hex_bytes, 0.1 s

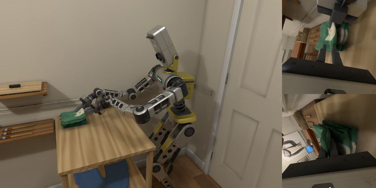R -457 644 1263, -67 59 -44, 54 80 26, 8. L -362 602 1184, -84 51 19, 55 79 26, 18. Base. Camera 1488, 1 36 93, 100 -2 0

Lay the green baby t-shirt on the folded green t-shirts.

800800800800800800EF87FE7F97EE7F27E781CCC4800800800
